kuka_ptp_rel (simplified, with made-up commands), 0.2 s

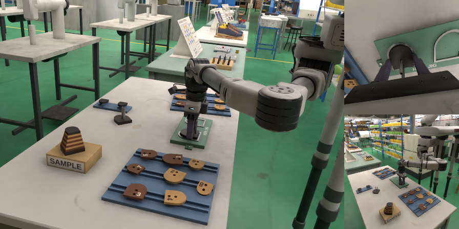R joints -82 89 93 133 93 89 -57, 581 93 32, 0 0 -100, 11 -99 0, 57. Torso joints 613. Base. Camera 345 1025 494, 29 -87 -39, -93 -35 8

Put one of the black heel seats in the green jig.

GRIP(71.7)
